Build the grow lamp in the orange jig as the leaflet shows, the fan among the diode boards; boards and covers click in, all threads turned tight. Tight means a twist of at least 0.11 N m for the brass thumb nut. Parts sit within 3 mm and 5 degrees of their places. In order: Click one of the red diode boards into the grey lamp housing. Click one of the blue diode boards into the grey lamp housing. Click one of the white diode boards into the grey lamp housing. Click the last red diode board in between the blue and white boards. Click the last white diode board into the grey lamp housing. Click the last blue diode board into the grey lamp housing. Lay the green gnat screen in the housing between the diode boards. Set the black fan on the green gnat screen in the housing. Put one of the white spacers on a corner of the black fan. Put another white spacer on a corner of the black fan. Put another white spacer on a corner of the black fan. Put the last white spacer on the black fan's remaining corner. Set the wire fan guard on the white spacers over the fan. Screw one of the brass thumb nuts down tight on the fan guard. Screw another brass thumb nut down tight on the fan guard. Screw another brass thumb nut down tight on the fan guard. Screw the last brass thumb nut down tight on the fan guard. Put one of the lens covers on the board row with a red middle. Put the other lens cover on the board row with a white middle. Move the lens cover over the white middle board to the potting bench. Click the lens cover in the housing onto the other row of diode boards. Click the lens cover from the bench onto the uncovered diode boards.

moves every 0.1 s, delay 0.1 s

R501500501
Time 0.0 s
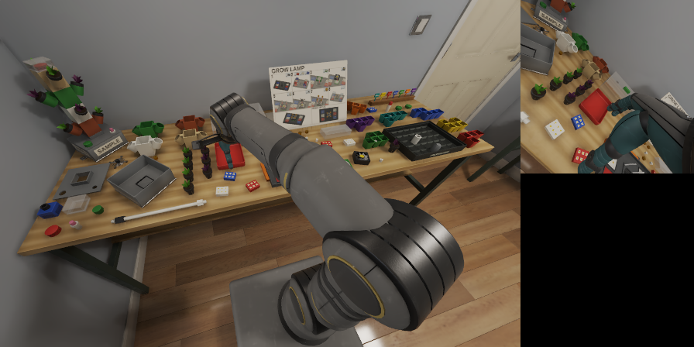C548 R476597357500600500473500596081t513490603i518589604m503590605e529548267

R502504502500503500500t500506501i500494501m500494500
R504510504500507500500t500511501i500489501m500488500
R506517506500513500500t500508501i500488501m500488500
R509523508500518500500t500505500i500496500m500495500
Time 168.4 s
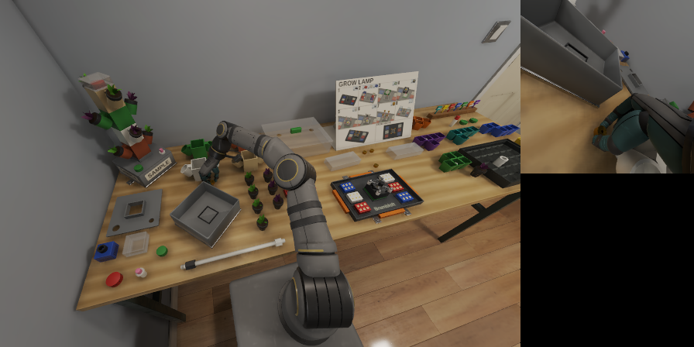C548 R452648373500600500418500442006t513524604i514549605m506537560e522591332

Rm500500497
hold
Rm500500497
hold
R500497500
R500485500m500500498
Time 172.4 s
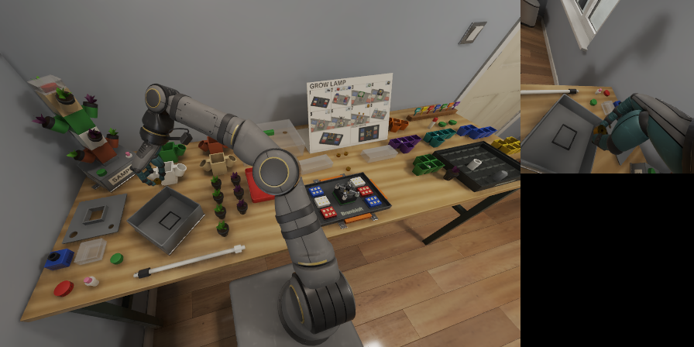C548 R428603337500600500431500428006t514525604i514549605m506537553e510573318

B493433500
B493430499
B493427499
B492426499
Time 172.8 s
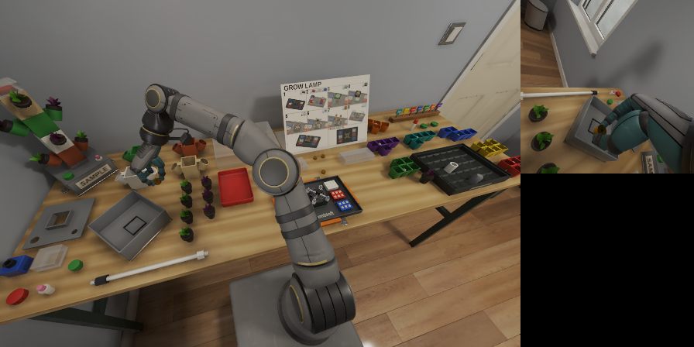C548 R428603337500600500431500428006t514525604i514549605m506537553e513573319

B492426499
B492426499
B492425499
B492426499
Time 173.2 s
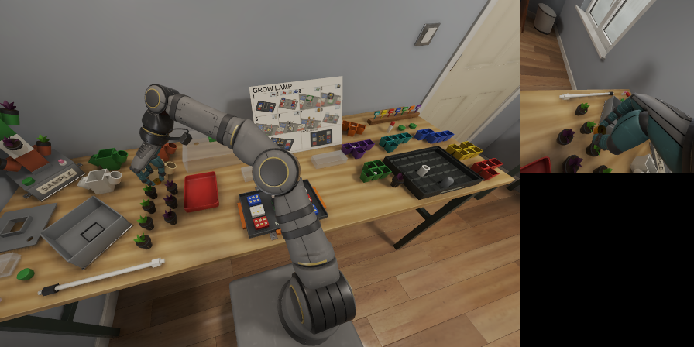C548 R428603337500600500431500428006t514525604i514549605m506537553e513573318

B493428499
B493431500
B493434500
B494437499
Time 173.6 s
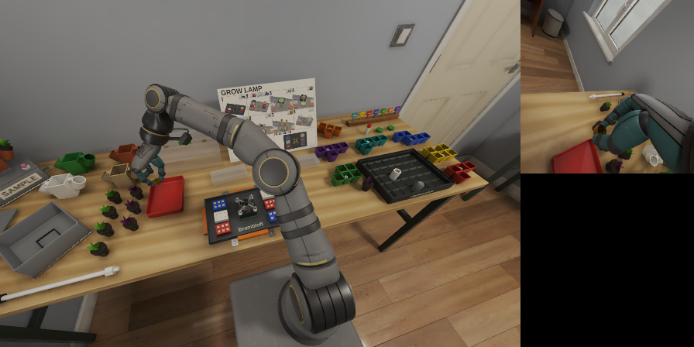C548 R428603337500600500431500428006t514525604i514549605m506537553e513573318

B494441499
B494445499
B495450500
B496455500
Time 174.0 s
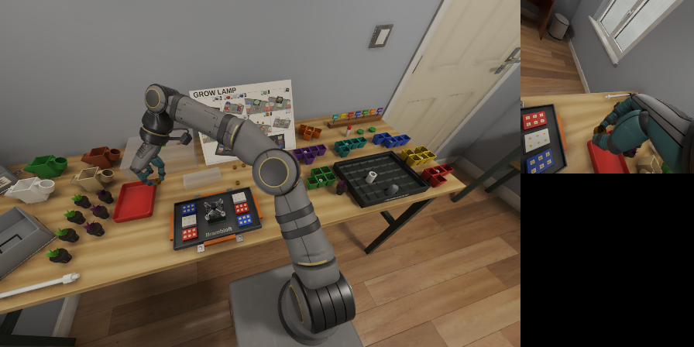C548 R428603337499600500431500428006t514525604i514549605m506537553e511573318

B496461500
B496467499
B497473499
B498479500
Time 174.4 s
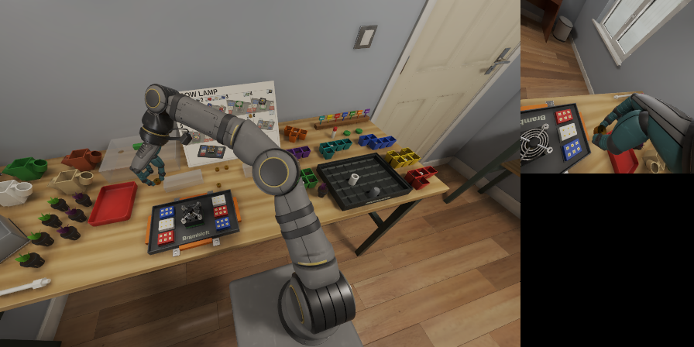C548 R428603337499600500431500428006t514525604i514549605m506537553e510573318

B499486500
B499493500
hold
hold
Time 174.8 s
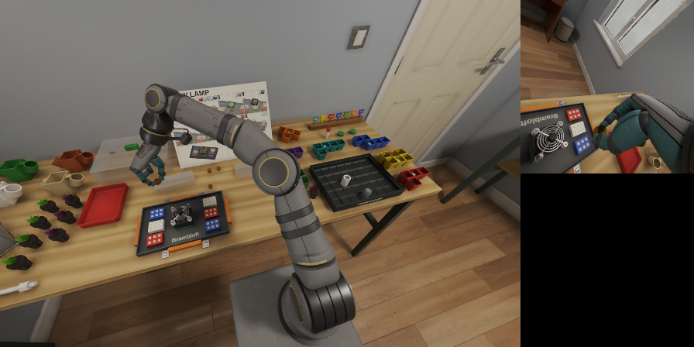C548 R428603337499600500431500428006t514525604i514549605m506537553e509573318

hold
hold
hold
R501502500
R501509500e500509500
